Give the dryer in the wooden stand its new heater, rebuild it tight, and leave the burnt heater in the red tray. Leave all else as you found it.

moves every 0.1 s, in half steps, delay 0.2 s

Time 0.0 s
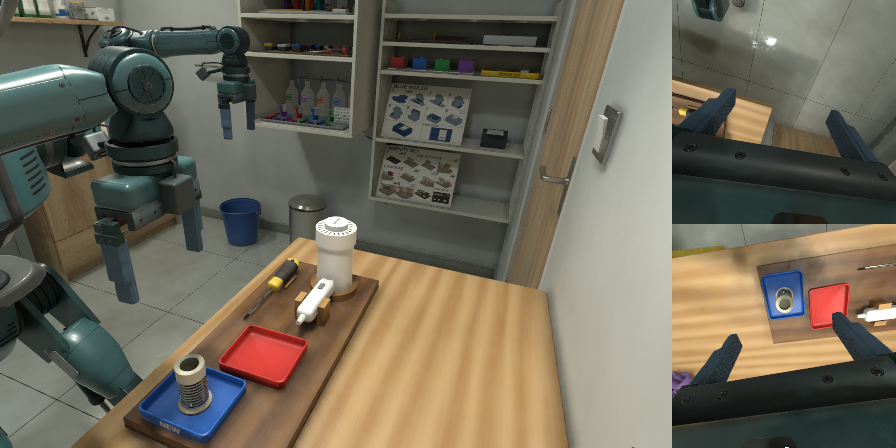C526 R453571350501600500528500596110e400531297 L442564506500600500527500596110e369517519

hold
B504502498
B515508494
B529515488
B541522483
B547525480
B549526479
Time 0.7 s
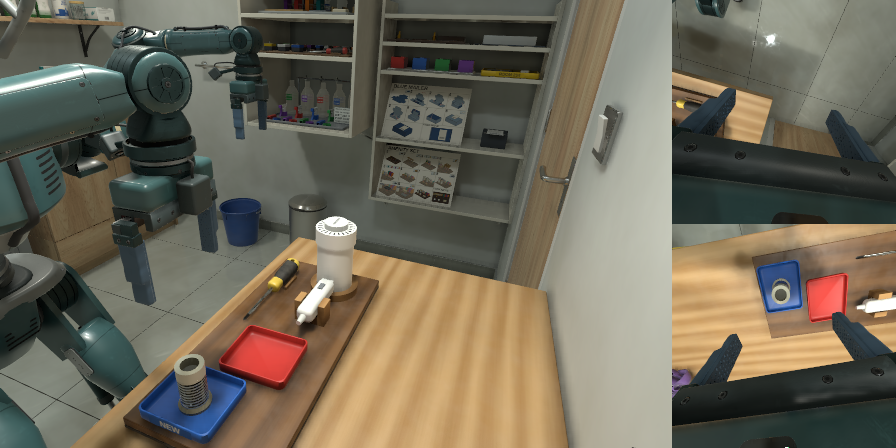C526 R464571349501600500531500595110e409531298 L457564505500600500530500595110e384517520

B546524480
B538520484
B525514489
B511506495
hold
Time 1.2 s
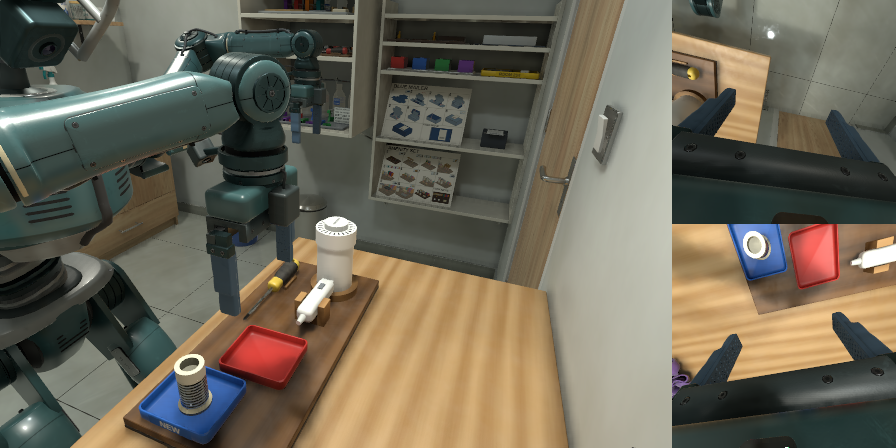C526 R485571346501600500537500593110e427531299 L489564502499600500536500593110e417517522

hold
hold
hold
hold
hold
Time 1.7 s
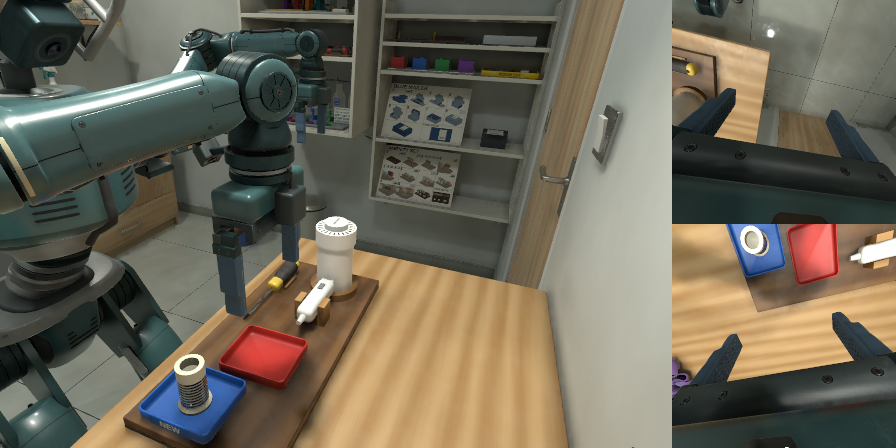C526 R485571346501600500537500593110e427531298 L489564502500600500536500593110e417517522

hold
L500502500498504499500
L501506498496508500500
L501512496494514500500
L505516493492522499500
L506518489489530500500e514534514
L509522486487536500500e515542516
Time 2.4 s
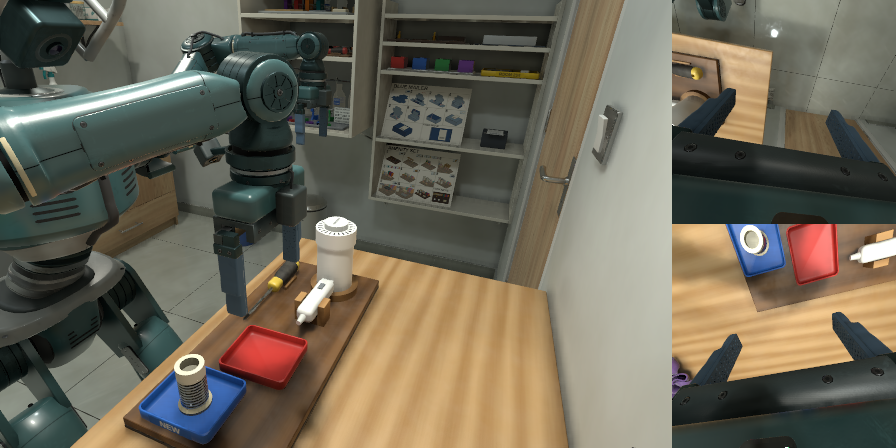C526 R485571346501600500537500593110e427531298 L490566501500600496546504589110e417519523

L511526483485542499500e520546516
L511530476484550496500e520548514
L515530469483558494500e527552512
L518530462481562493500e535554509
L521528454480570491500e541554504
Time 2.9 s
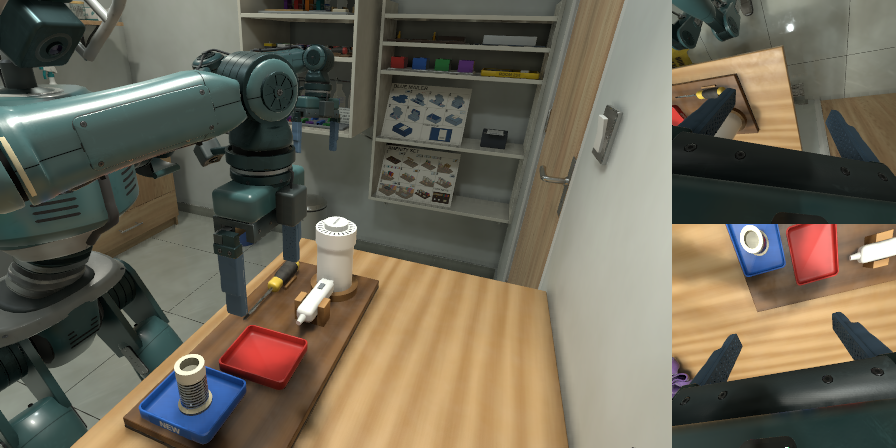C526 R485571346501600500537500593110e427531298 L493573496498598483579513561110e423532527

L524524447481574487500e547556500
L527520439481580482500e553550494
L527516433482584480500e560542488
L525510426484588479500e566538482
L527502420486590476500e569534474
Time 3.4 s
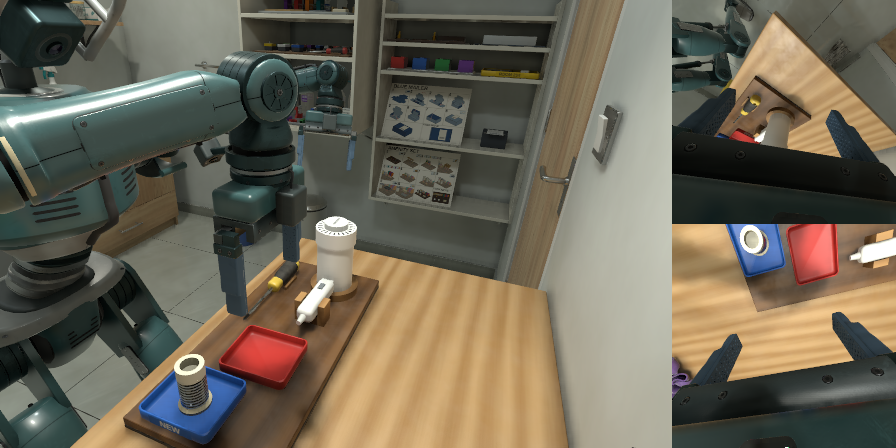C526 R485571346501600500537500593110e427531298 L499580481492595469600506493110e436546527

L524498417484592473500e569526470
Re498498499 L519498409486594474500e571512464
Re500500500 L515496401489594472500e571498458
Re500502500 L513492396491596471500e570486453
L506488402495592473500e563476451
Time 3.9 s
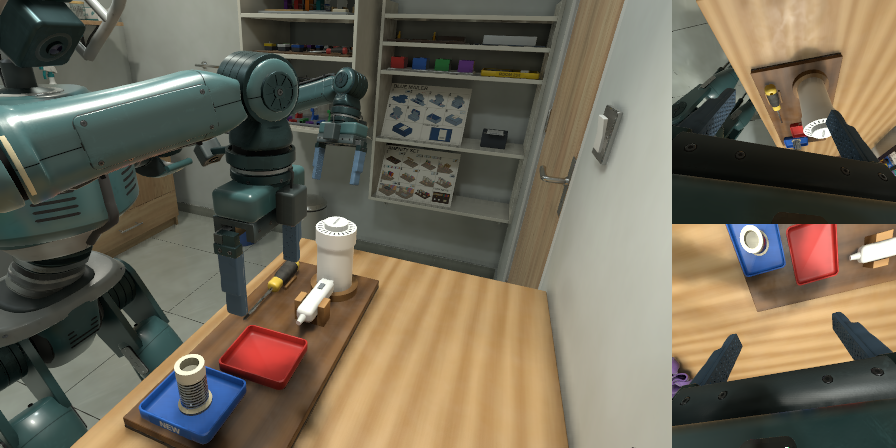C526 R485571346501600500537500593110e427531298 L505580457485593467558481421110e455551518

L501484415497588473500e554466452
L499482427501582475500e544460455
L498482435503578474500e538454454
L498482446506570477500e528450459
L499480457508564479500e521448461
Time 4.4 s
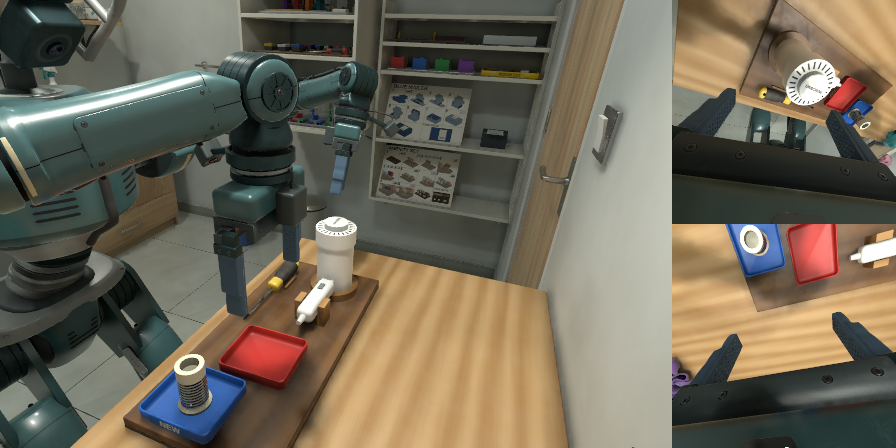C526 R485571346501600500537500593110e427531298 L506575434487597481471478407110e470541505

L500480466509558482500e516450463
L501482475511550483500e510452467
L501484481512542485500e504454472
L500486487510534489500e499460478
L501488492509528493500e500472483
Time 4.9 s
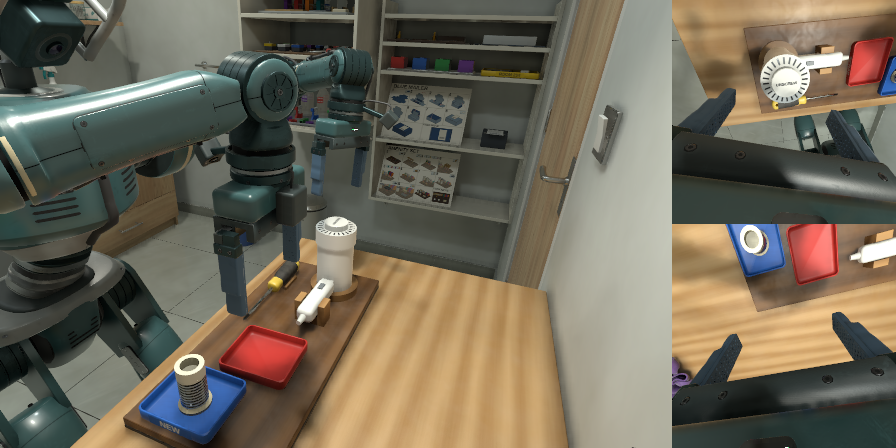C526 R485571346501600500537500593110e427531298 L506570426495600494431492428110e474528495

L502490494507520494500e499478487
L501494496504512495500e499484491
L501498498501506496500
hold
hold
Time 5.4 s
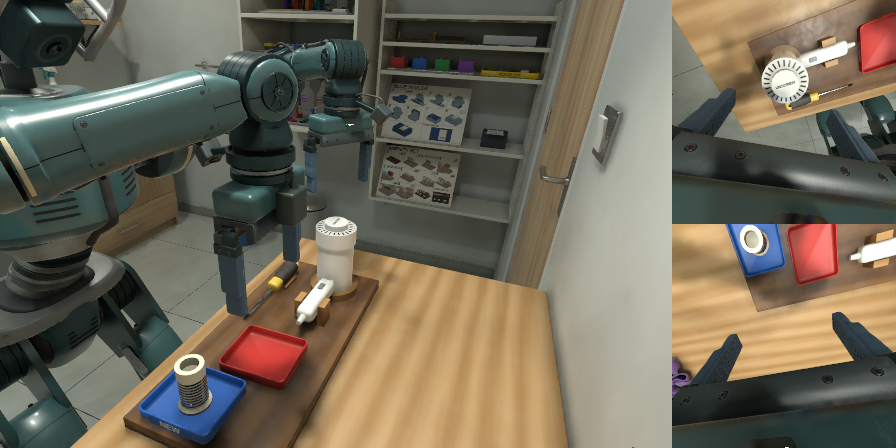C526 R485571346501600500537500593110e427530298 L506568425500600500420500440110e473523492

hold
L500512500499500502496
L500528500501500503487
L500550500
L498564499500500500497
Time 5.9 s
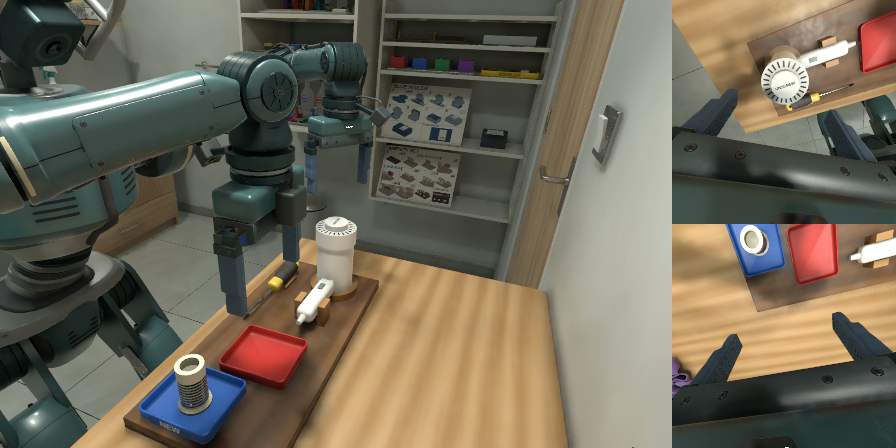C526 R485571346501600500537500593110e427531298 L506571425499600500420500440097e474524492

L497556501
L498536499e501508503
L500518500
L500506500
hold
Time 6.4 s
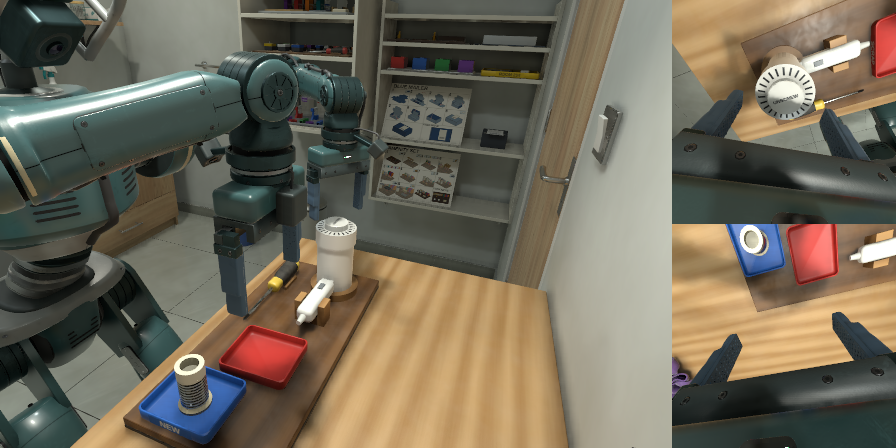C526 R485571346501600500537500593110e427531298 L506583425500600500420500440094e475528493

hold
L501516498500504500497
L501532496500508500500
L500542496500508500500
L499542497
L498540499
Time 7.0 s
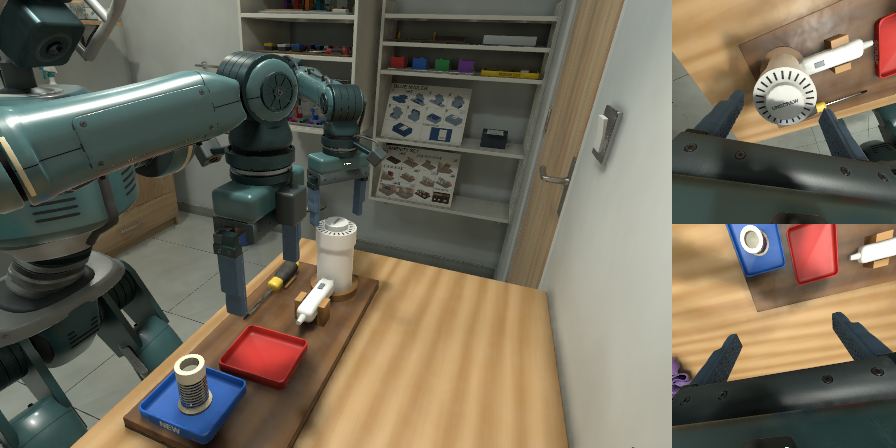C526 R485571346501600500537500593110e427531298 L507587424500600500418500443091e476530493

L500534500
L500520500
hold
L500500500
L500500500500500500475
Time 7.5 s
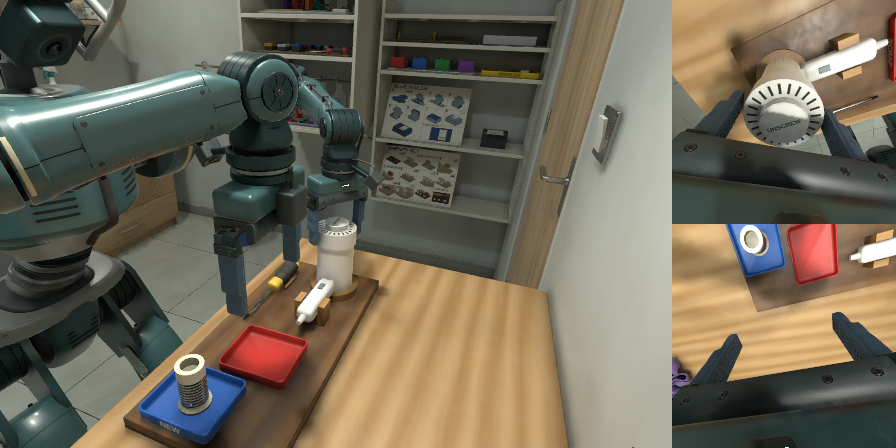C526 R485571346501600500537500593110e427531298 L506596424500600500417500444091e477533493

hold
hold
hold
hold
hold
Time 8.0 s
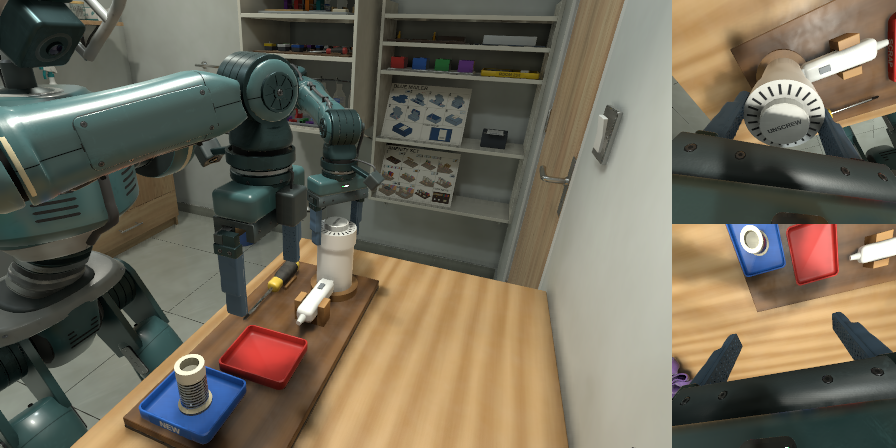C526 R485571346501600500537500593110e427531298 L506596424500600500417500444079e477533493

L500500500500474500500e498492499
L500500500500444500500
L502500501500412500500
L502500501502388501500e497486497
L502500501502378501500
L500500500502378501500
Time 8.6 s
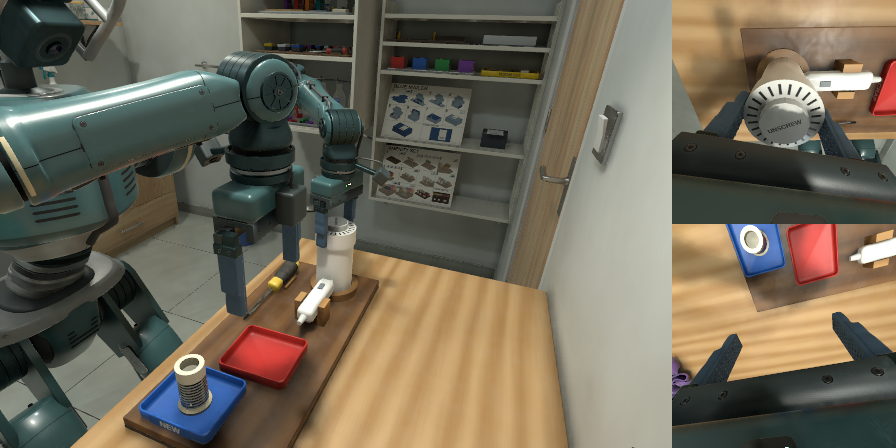C526 R485571346501600500538500593110e427531298 L506596424500600500472500404079e476531492

L500500500501378503500e500490496
L500500500501378503500
L500500500503380503500e498484495
L500500500503380503500
L499500502501378503500
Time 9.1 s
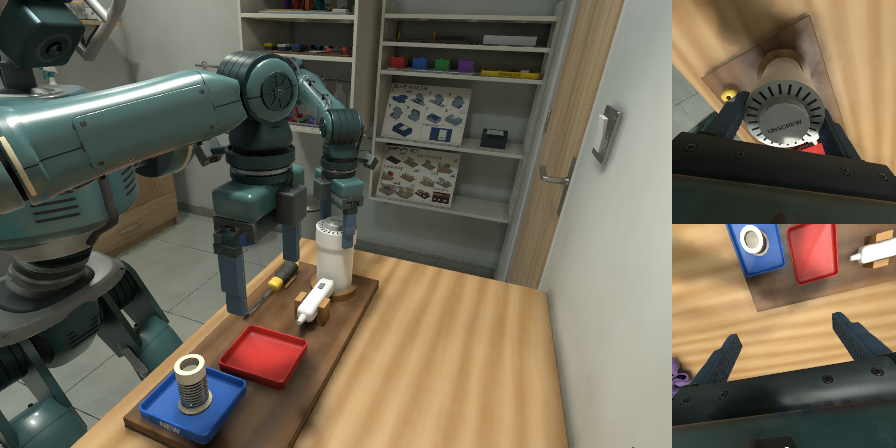C526 R485571346501600500537500593110e427531298 L507595424500600500567500425079e476528492

L499500502501378503500
L497500501501380503500
L498500499503378503500
L498500499500378504500
L498500499500380504500
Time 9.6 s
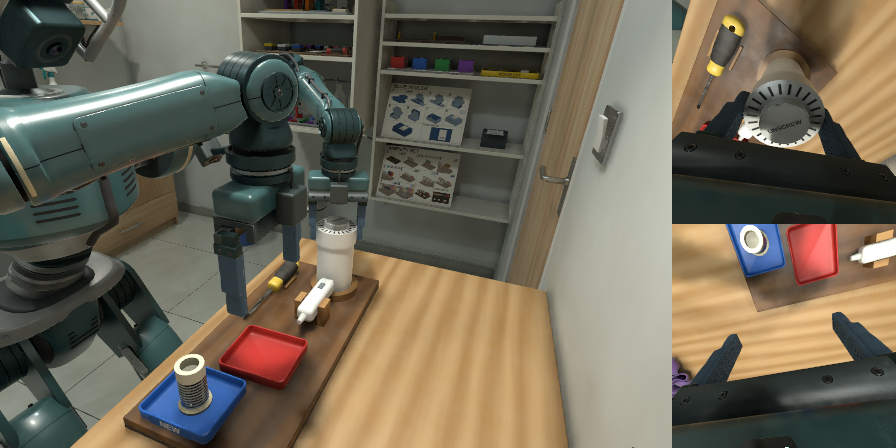C526 R485571346501600500537500593110e427531298 L507595424501600501596499528079e475526491

L497500501500378504500e503510503
L498500499499378504500
L498500499499378504500
L498500499499378502500
L498500499499378502500
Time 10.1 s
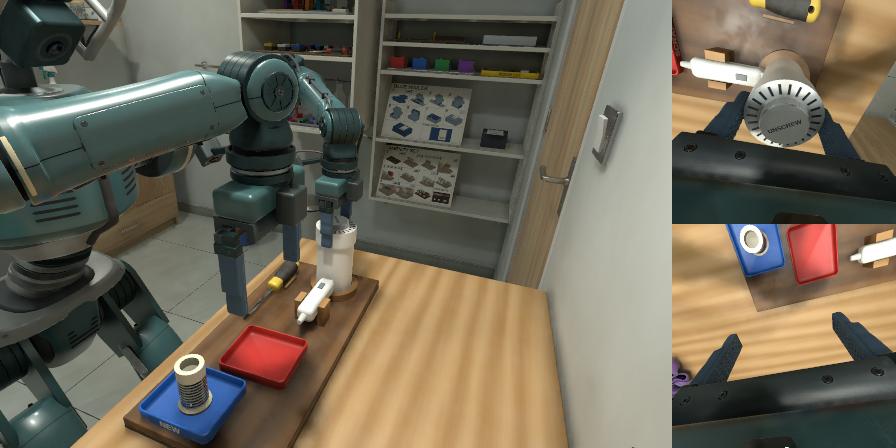C526 R485571346501600500537500593110e427531298 L507595424500600501507499600079e476527491

L498500499499378502500
L501500498499378502500
L501500498499378502500
L500500500500378500500e500510504
L500500500500380500500
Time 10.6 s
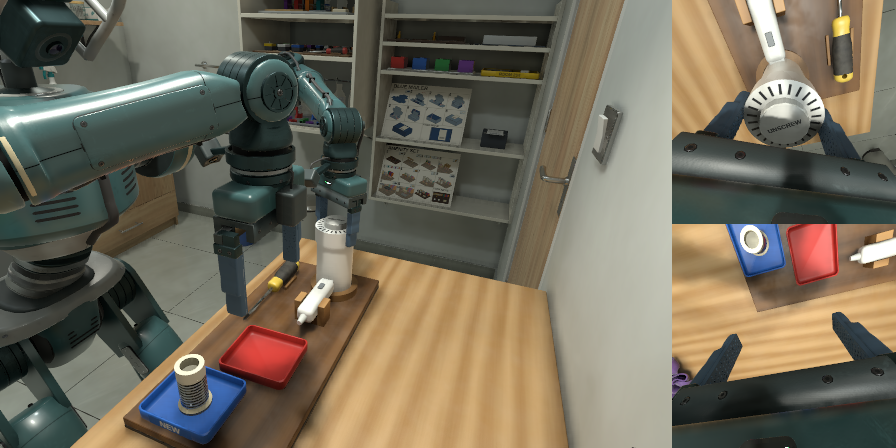C526 R485571346501600500537500593110e427531298 L506595424499600501413499550079e476526491

L500500500500400500500
L500500500500426500511
L502500501500460500500
hold
hold
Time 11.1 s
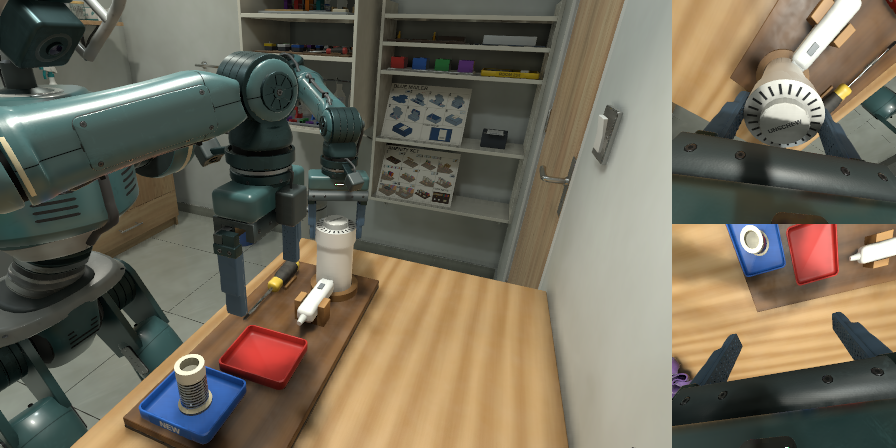C526 R485571346501600500537500593110e427531298 L506595424500600500401500485089e475527491

L498500499500506500500
L500500500500536500500e501498498
L500500500500572500500
L500500500498600499500
L500500500498610499500e501508503
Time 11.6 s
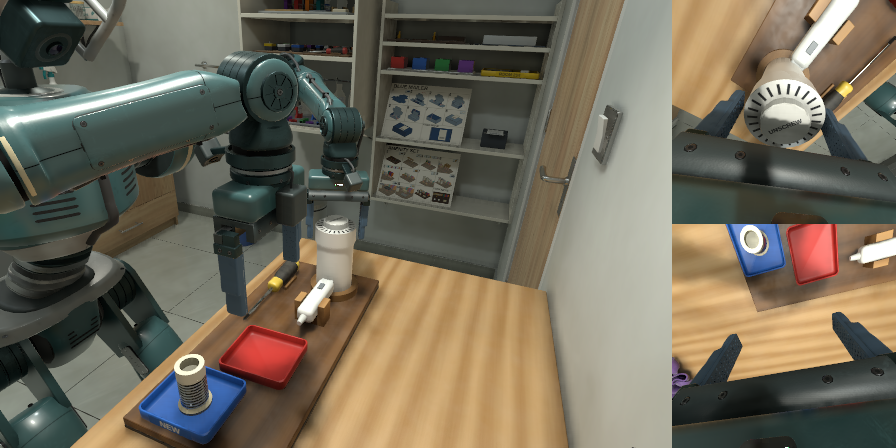C526 R485571346501600500537500593110e427531298 L506595424499600500401499511090e476527491

L500500500498604499500
L501500498498588499500
L500500500500554500500
L500500500500520500476
L500500500
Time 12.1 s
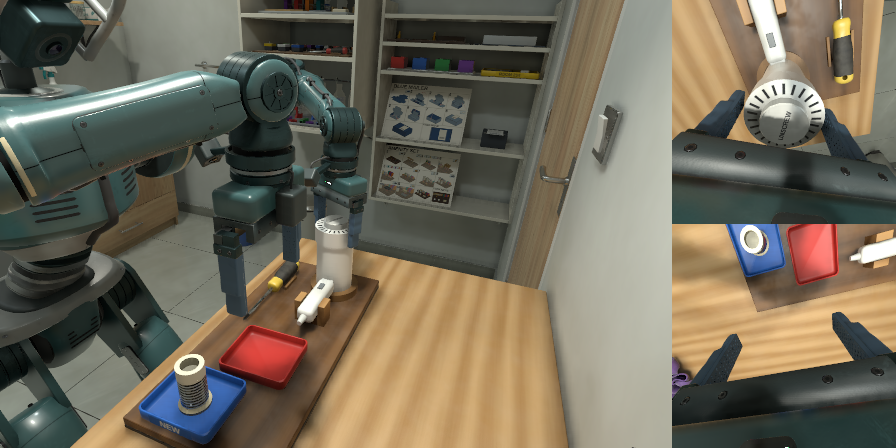C526 R485571346501600500537500593110e427531298 L506595424499600500440500580090e476530492

hold
L500500500500500500500
L500500500500496500500
L500500500500476500500
L500500500502448501500e499492497
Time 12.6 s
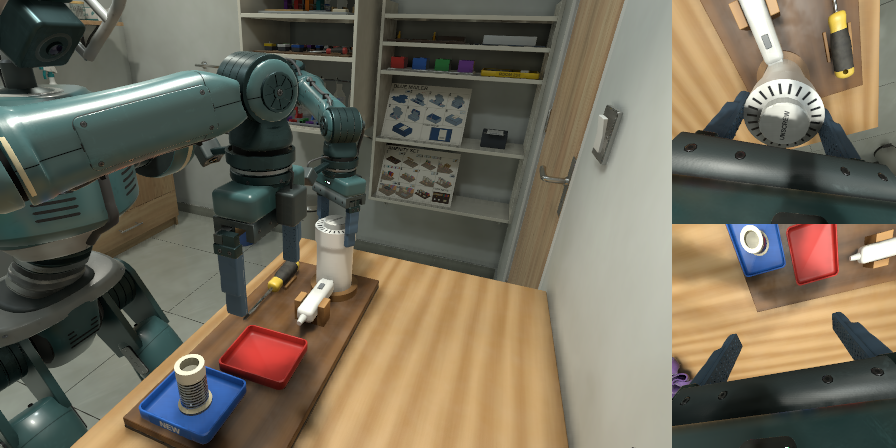C526 R485571346501600500537500593110e427531298 L506595424499600500441500580080e476530492

L500500500502416501500
L500500500502398501500e497486497
L500500500502406501500
L500498500502430501500
L500490500500462500500
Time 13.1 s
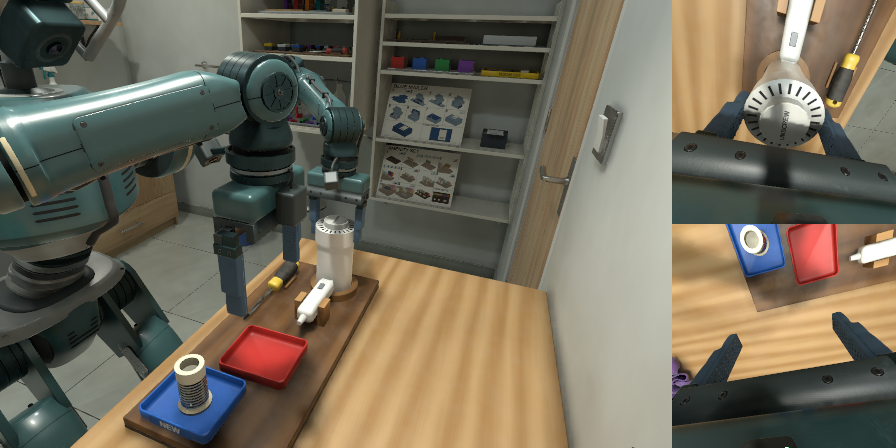C526 R485571346501600500537500593110e427531298 L506595424500600500403500522080e476527491

L500480500500488500500
L500484500
hold
L500498500
hold
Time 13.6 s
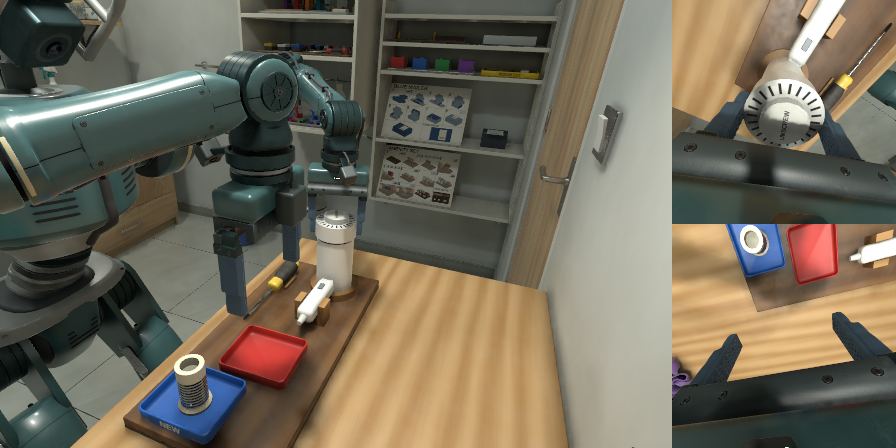C526 R485571346501600500537500593110e427531298 L506592424500600500400500505080e475526492

hold
hold
L500486500500516500500
L503470503500534500500
L511464510498560499500e493494506
L521470525498582499500e491500512
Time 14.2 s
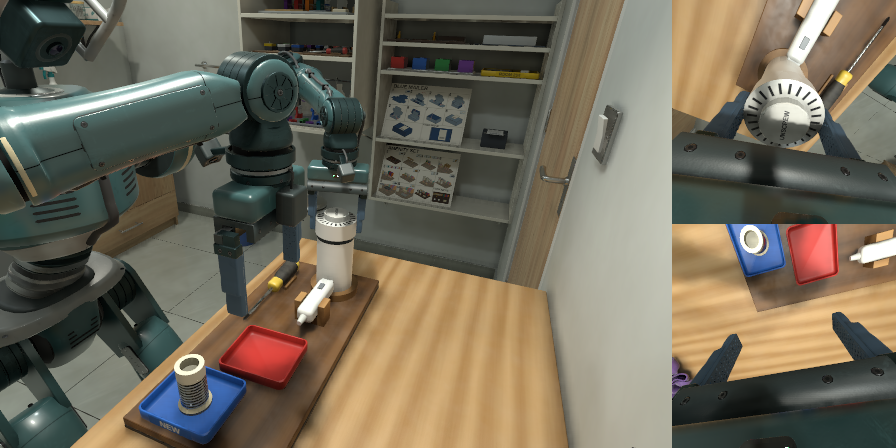C526 R485571346501600500537500593110e427531298 L507587425499600500403499523080e475526492

L540482547500594500500e490512522
L558494568500596500500e490522528
L568502581498596499500e489526530
L568506581499598497500e492524523
L554518562501598498500e497522514
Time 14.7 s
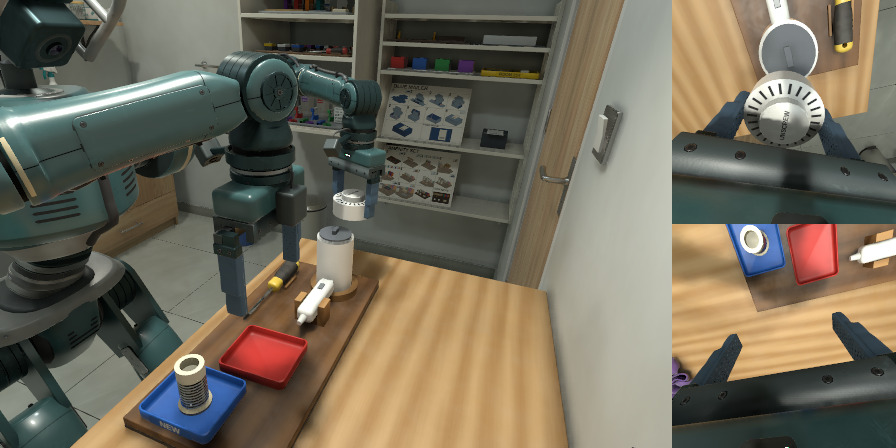C526 R485571346501600500537500593110e427531298 L518584438499600500446500584080e472529498

L538538546501600498500e501524509
L519568524499598497500e504530508
L505592508499596497500e504532506
L500604500501598498500e509532499
L499606497498598499500e510536497
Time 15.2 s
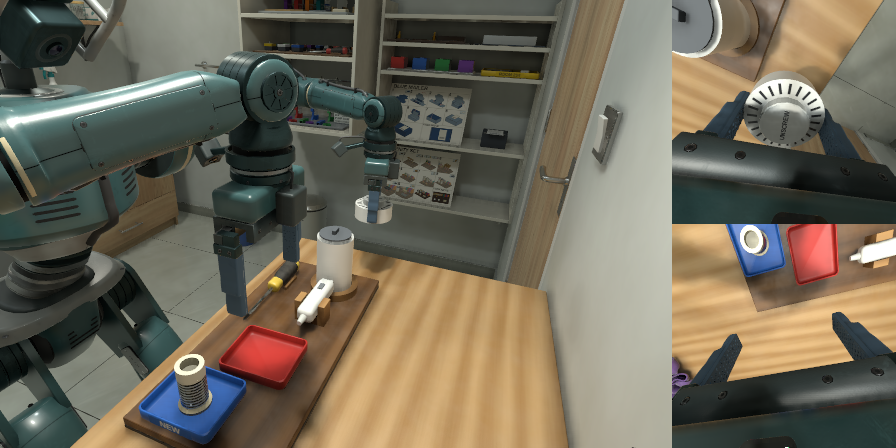C526 R485571346501600500537500593110e427531298 L527598449499600500532500595080e472537500

L498604499498598499500e511534493
L498598499498596499500e512530490
L498576499498596499500e510524491
L498554499499592497500e507518494
L500536500499572497500
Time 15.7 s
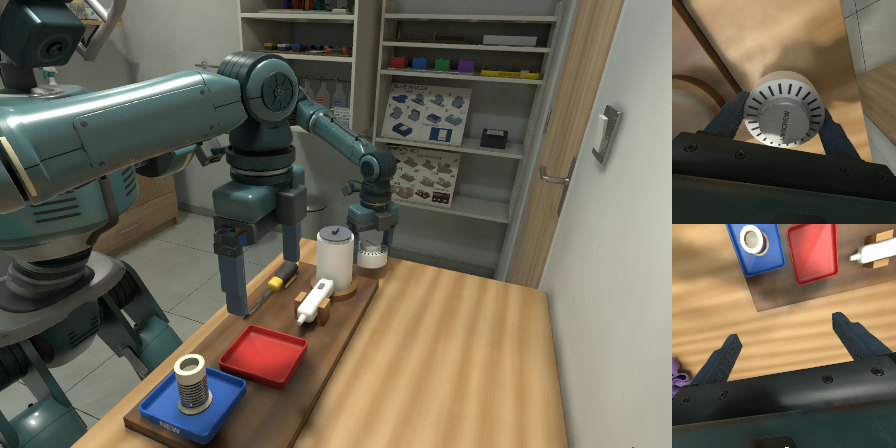C526 R485571346501600500537500593110e427531298 L527624449499600500594501533080e475545498

L500524500500548500500
L500510500500524500500
L500504500
hold
hold
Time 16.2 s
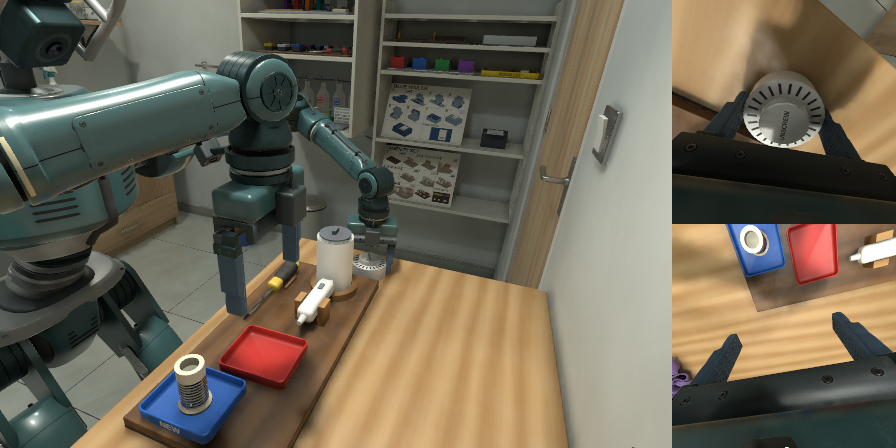C526 R485571346501600500537500593110e427531298 L527630449500600501600500494080e476547497

L500504500498500499514
hold
hold
L498498499499498502500
L498488499
L500474500
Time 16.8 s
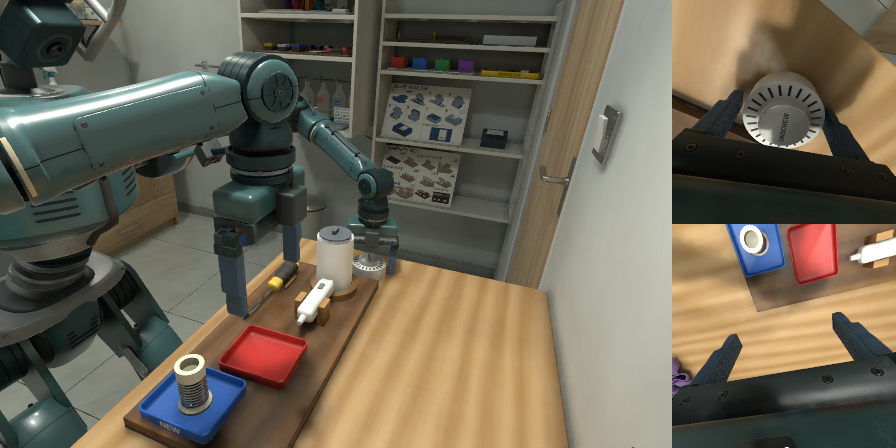C526 R485571346501600500537500593110e427531298 L527630449500600500600501495094e476547497

L502448501500500500492
L502416501
L503394499500500500482e488466510
L501388498e489462507
L496388494502502501479e490462503
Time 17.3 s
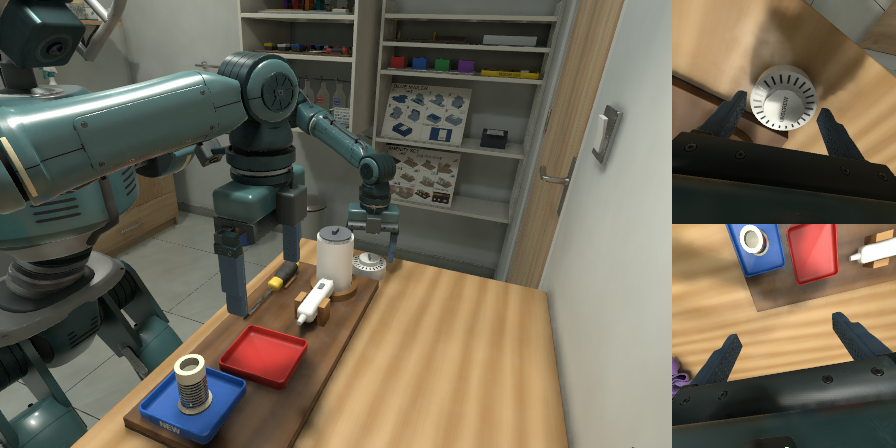C526 R485571346501600500537500593110e427531298 L527616449499600500600501495081e474542500

L487392484502506501500e491466501
L471412464500514500479e498470493
L448440438500524500500e503472486
L433470420500530500483
L427488414500532500500
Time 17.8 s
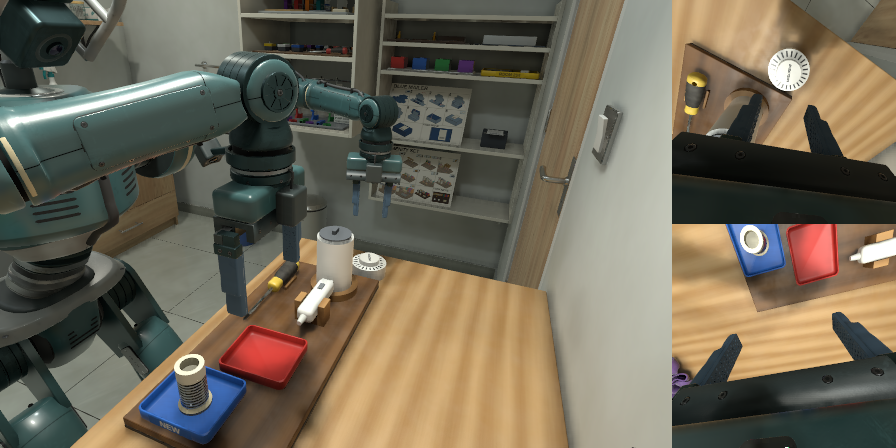C526 R485571346501600500537500593110e427531298 L522589443500600500599500488043e472534499

L438498426499526502500
L455500447499518502500
L476502472500510500500
L491502488
L499500497499502502500
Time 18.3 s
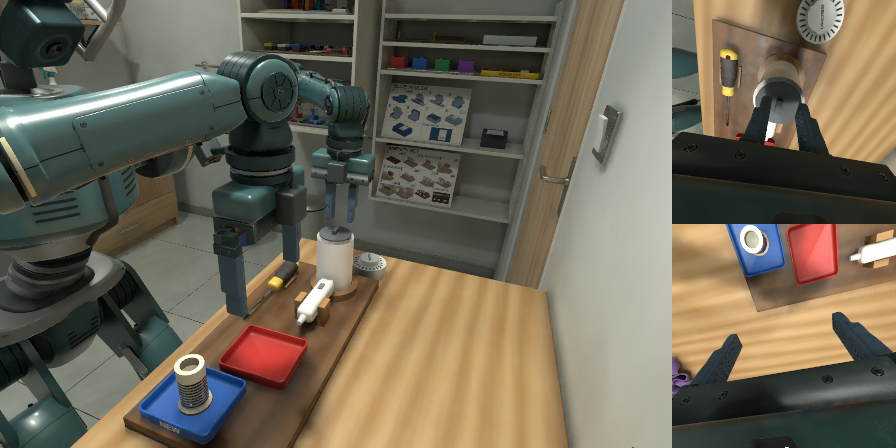C526 R485571346501600500537500593110e427531298 L507586425500600500594500465030e476531493

hold
hold
hold
L499514502500500500491
L499526502500500500490
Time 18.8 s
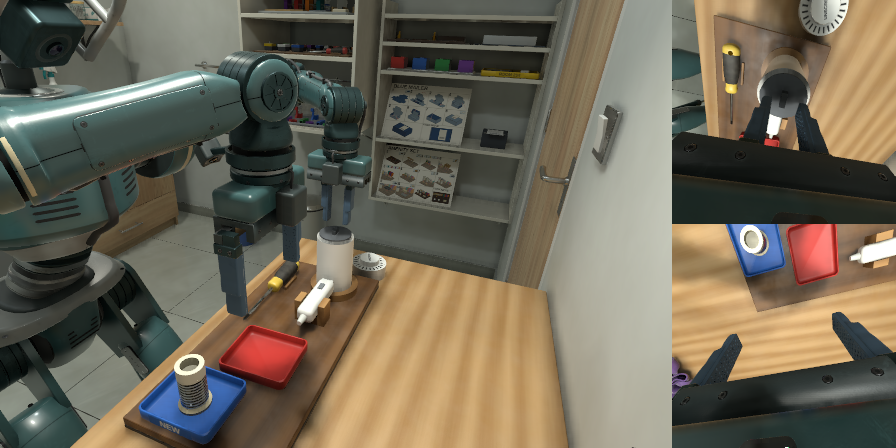C526 R485571346501600500537500593110e427531298 L506586424499600500593501464030e476531493

L499528502
L500524500e500500500
L498514499
hold
hold
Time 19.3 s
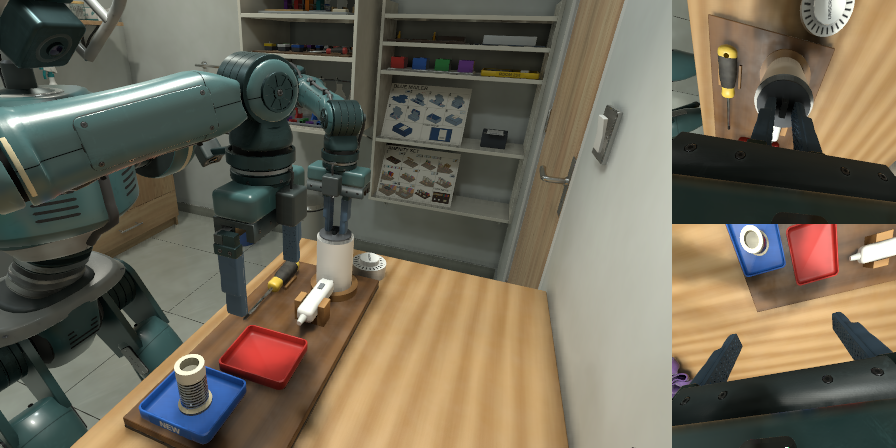C526 R485571346501600500537500593110e427531298 L506592424499600500593501464020e476532493

L500500500500500500480
hold
hold
hold
hold
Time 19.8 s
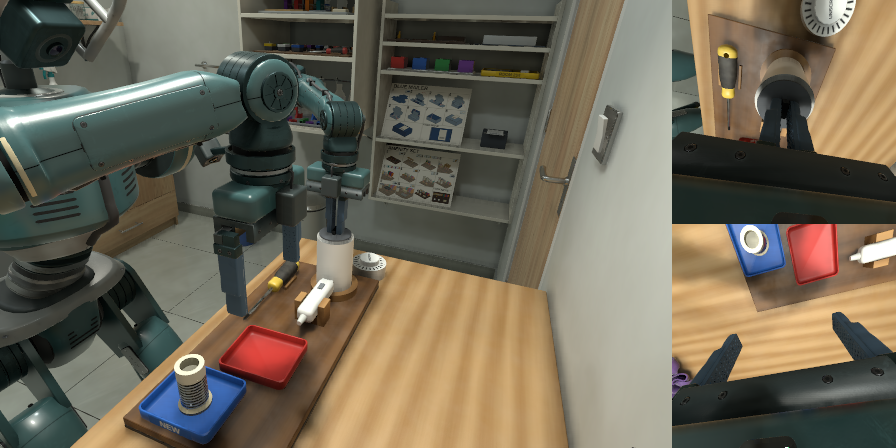C526 R485571346501600500537500593110e427531298 L506592424499600500593501464007e476532493

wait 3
L502484501
L500470504
L498470523
R499502502500502500497 L495480547
R499508515500508500500 L492490580
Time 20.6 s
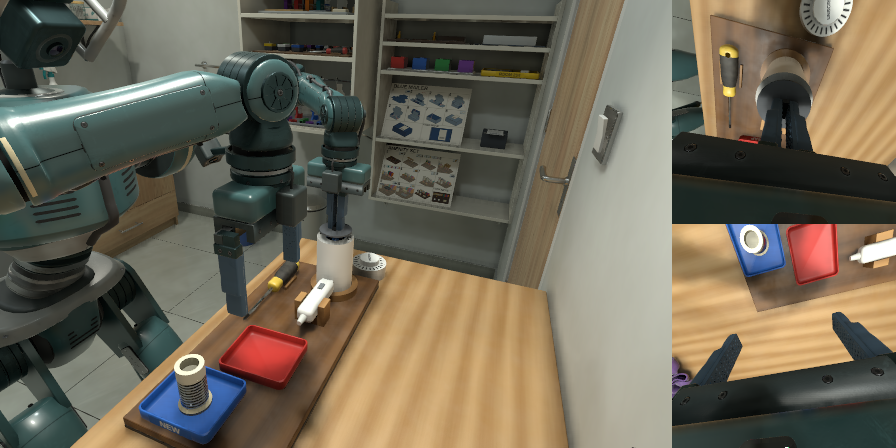C526 R485571346501600500537500593110e427531298 L506588425499600500593501464007e475531495

R496518533500518500491 L490498603
R492534561500536500500 L488506608
R490548584500552500490 L489514600501500498500
R489558598499560502500 L492540574
R490562603499562502489 L496570541500500500500
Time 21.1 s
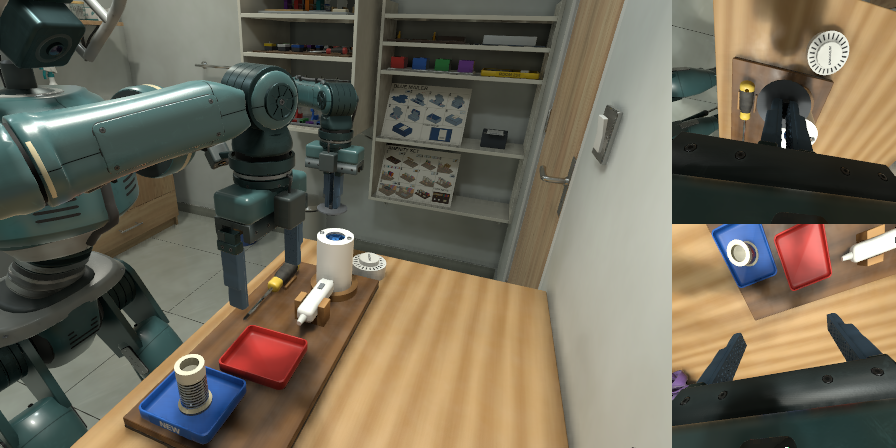C526 R484577355501600500555499583094e431532303 L503587449499600500593501464007e461541513

R489562605500564500500 L498594516
R487562606500566500490 L498608506e497514503
R487562606500566500500 L498608499
R489562605500566500490 L501602498
R489562605500566500500 L498584499
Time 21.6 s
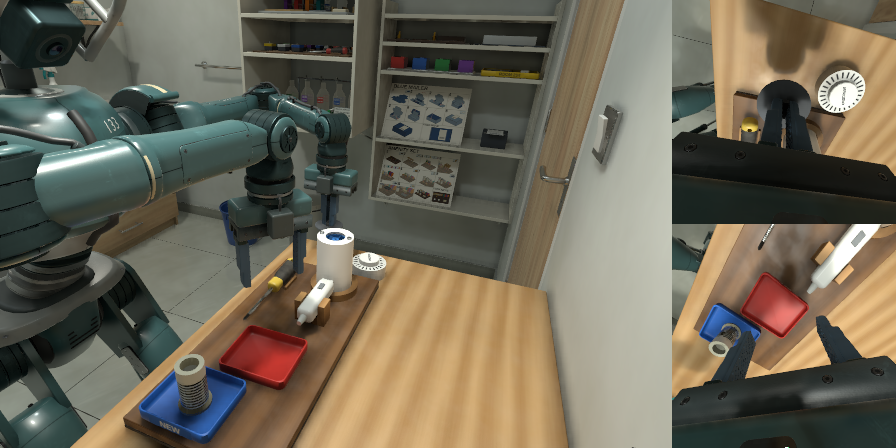C526 R480593383500600499592500539070e442537321 L502609457499600500593501464007e457547516

R489560605501564498490 L498558499
R488558602501564498500 L500536500
R490552592500558500496 L500524500
R492540569500542500500 L500512500
R494526545501528498500
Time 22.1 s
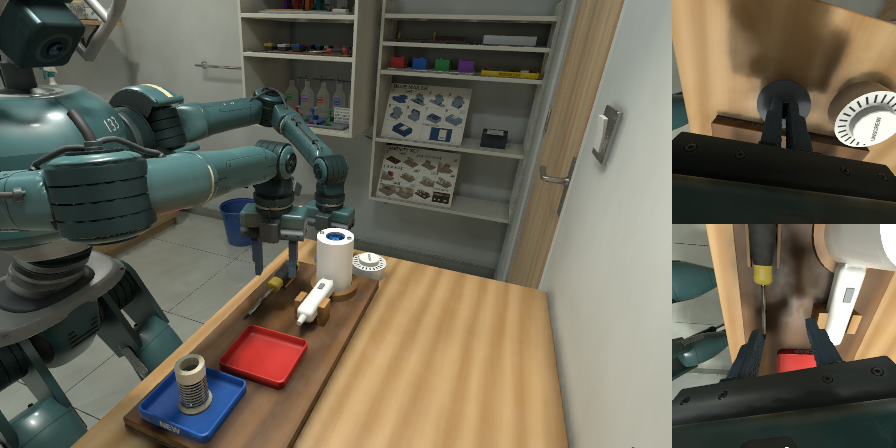C526 R477609411500600499598500481047e447544345 L502627457500600501593500464007e460549514

R499512521
hold
R500500500500500500500
hold
hold
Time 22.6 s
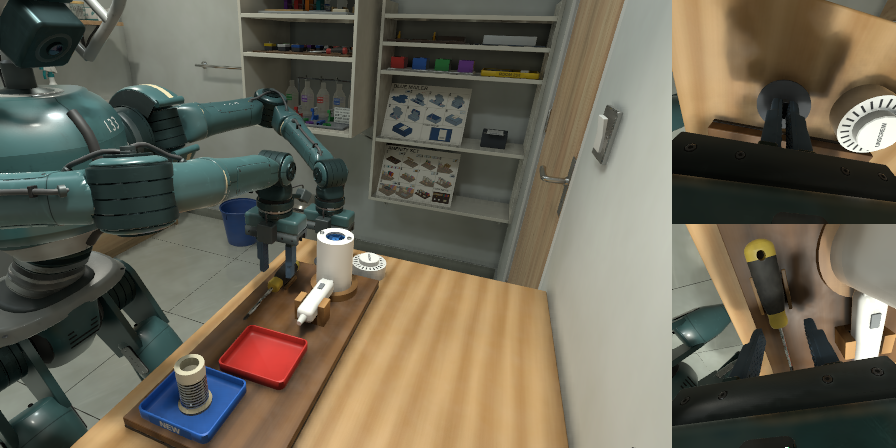C526 R476614419500600500593500464047e447546351 L502628457500600500593500464007e460549514

hold
R496514500500500500496 L500500500500500500517
R490528503500502500494
R490536503
R492536504500502500500 L500498500
R495532502 L500484500
R498524499500500500470 L500462500
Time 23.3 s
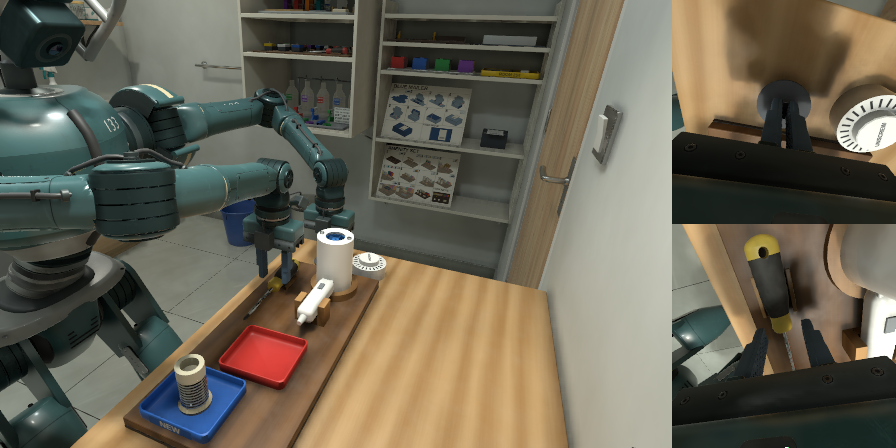C526 R475620420500600500593500463041e447550352 L502628457500600500593500464007e460549514

L500430500
L502400501500506500508
R500500500 L502380501500520500500
L502368501500534500505
L502368501502544501500
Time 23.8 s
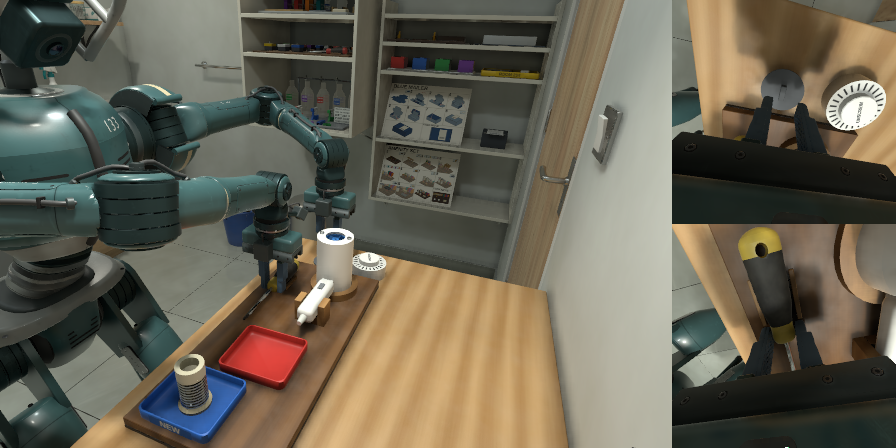C526 R474624420500600500593500463026e447551352 L503610457500600500592500460028e457547517

L502366501502552501505e511464487
L503366499500554500500e512458485
L504366500500554500505e516456480
L502364501500556500500e520454473
L502368501502554501505e517444470
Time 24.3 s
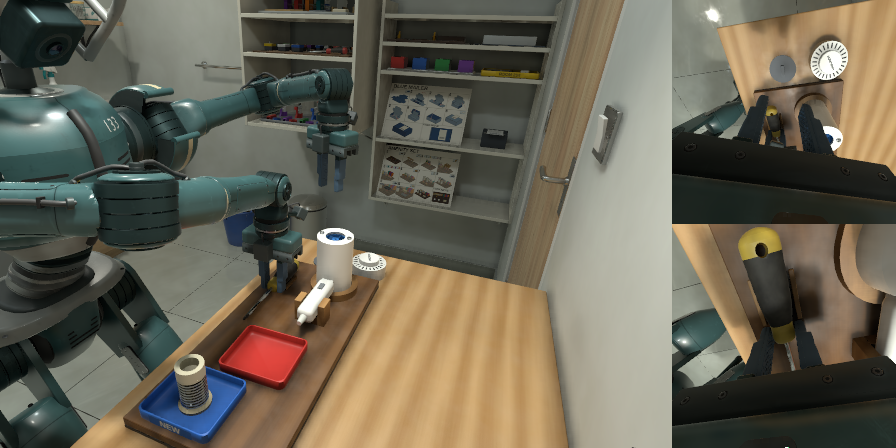C526 R474624420500600500593500463026e447551352 L503574457500600500567500425042e459538514

L503380499502550501500e502424471
L503398499500546500500e484410473
L502418501500538500500e479422477
L502442501500528500500e481444482
L502470501500516500500e489470490
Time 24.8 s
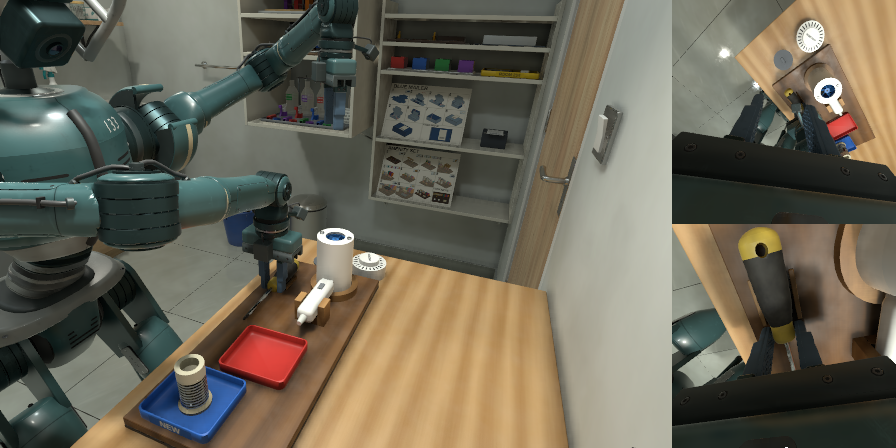C526 R474624420500600500593500463026e447551352 L503542457499600500526500403048e458519507

L500490500500506500503
hold
hold
hold
hold
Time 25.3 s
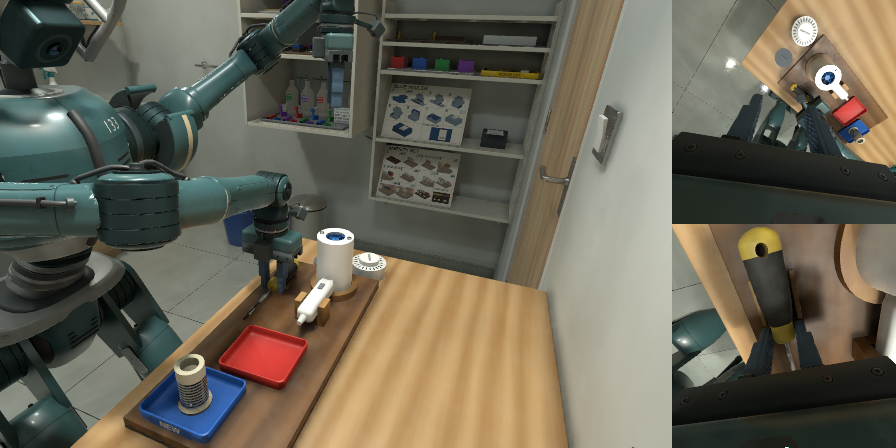C526 R474624420500600500593500463026e447551352 L503536457499600500516500401051e457515505

R500484500 L502500501500504500500
R500464500503500499500 L502500501500510500500
R502446501515500495500 L500500500500516500500
R503436503529500490500 L497500497500520500500
R507424505550500480500 L490500486500522500500
R509412505567500474500 L481500470500522500500e498490495
